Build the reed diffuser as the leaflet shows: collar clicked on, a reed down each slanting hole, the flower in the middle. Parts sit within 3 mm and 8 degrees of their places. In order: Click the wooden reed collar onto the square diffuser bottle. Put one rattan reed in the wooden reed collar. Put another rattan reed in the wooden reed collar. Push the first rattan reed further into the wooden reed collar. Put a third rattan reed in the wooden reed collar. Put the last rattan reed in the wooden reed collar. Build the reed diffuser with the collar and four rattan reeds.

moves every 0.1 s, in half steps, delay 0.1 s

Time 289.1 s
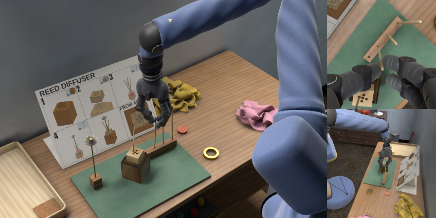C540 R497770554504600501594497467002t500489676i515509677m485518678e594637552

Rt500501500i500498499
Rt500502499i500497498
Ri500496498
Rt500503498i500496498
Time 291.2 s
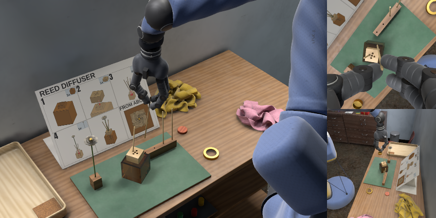C540 R493734533494600507594508467000t500490675i515508677m485518678e605621538

R496520482
R498516496
hold
hold
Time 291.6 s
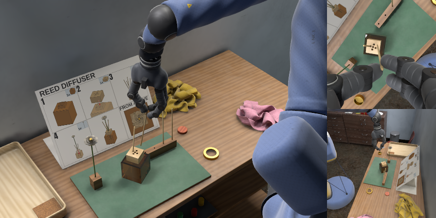C540 R492738530492599507594509467000t500490675i515508677m485518678e604622539

hold
hold
hold
R492504501
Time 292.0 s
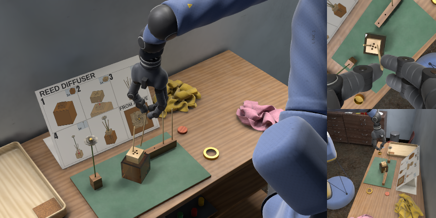C540 R492737529492599506594510467000t500490675i515508677m485518678e604623539

R485512500
R485516500
R489518500
R496516500
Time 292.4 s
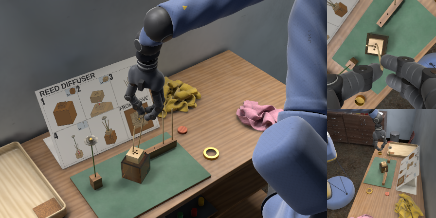C540 R489740530493600506594509467000t500490675i515508677m485518678e601623540

R497516499
R497524499
R495534498
R491546500
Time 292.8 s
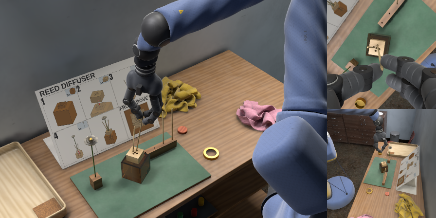C540 R487746531492600506594509467000t500490675i515508677m485518678e597626543

R490556502
R492558501
R492556501502500499500
R494544501
